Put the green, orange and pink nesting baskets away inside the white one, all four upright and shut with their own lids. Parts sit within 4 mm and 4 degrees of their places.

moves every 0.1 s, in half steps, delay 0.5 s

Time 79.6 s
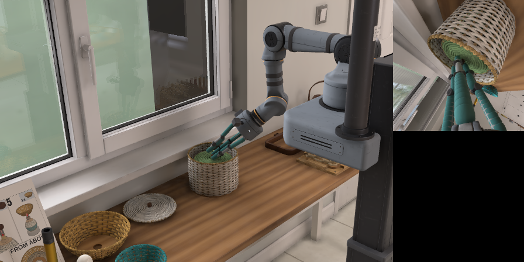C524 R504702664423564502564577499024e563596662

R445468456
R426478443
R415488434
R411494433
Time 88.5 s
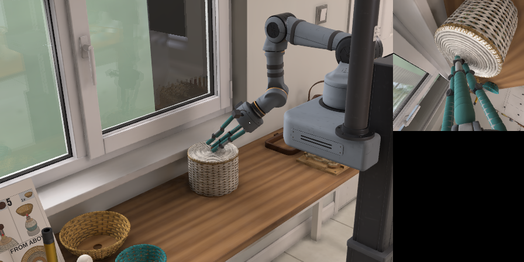C524 R504694664423564502564577499025e564588661

R568446498498500501540
R556464500501498502540
R533480498501498502540
R515494500498500501540
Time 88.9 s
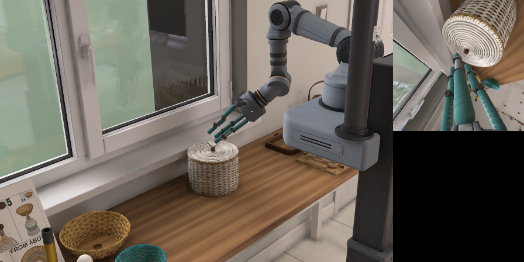C524 R508681664424565502565576499038e567578659

R502500501498500501540
R498502501500500500540
R500500500500500500533
hold
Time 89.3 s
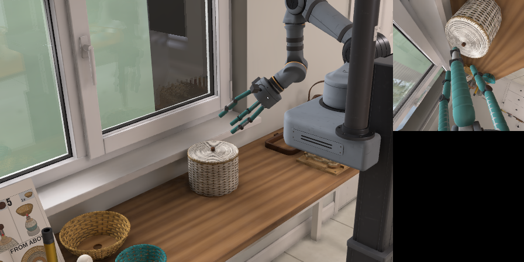C524 R521671664423564502564577499073e580566659

hold
hold
hold
hold
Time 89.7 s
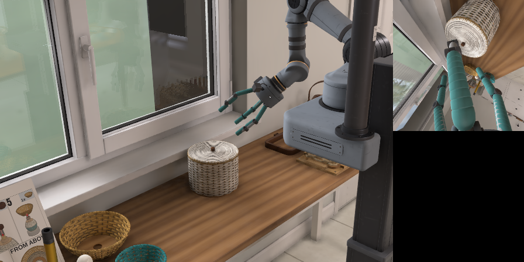C524 R522671664423564502564577498109e582565659

hold
hold
hold
hold
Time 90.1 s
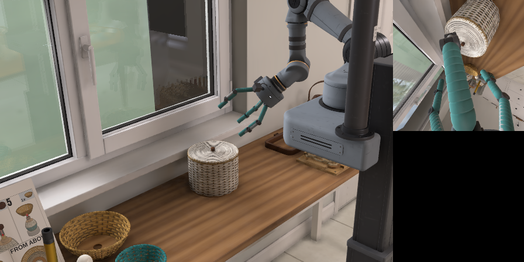C524 R522671664423564502564577498128e582565659

hold
hold
hold
hold
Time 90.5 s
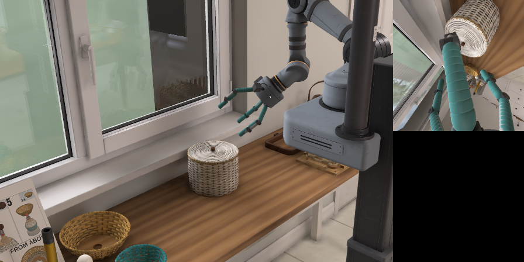C524 R522671664423564502564577498128e582565659

hold
hold
hold
hold
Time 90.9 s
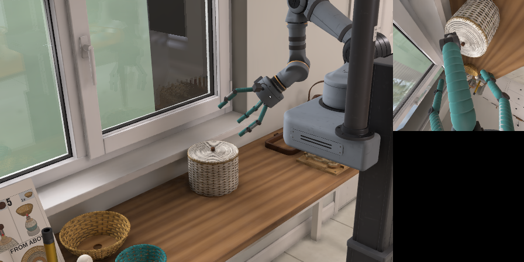C524 R522671664423564502564577498128e582565659

done
